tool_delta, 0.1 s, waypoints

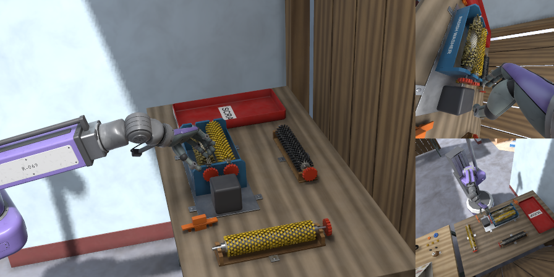R -89 882 1401, 62 76 -19, 36 -6 93, 55, tips 15 13 122, 21 83 123, 4 83 123, -13 83 119, -27 85 106. Base. Camera 1042, -4 50 86, 100 8 0

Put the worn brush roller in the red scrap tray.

R508546478513497524501t500500500i500501500m500500500r500499500l500500500 B500500500
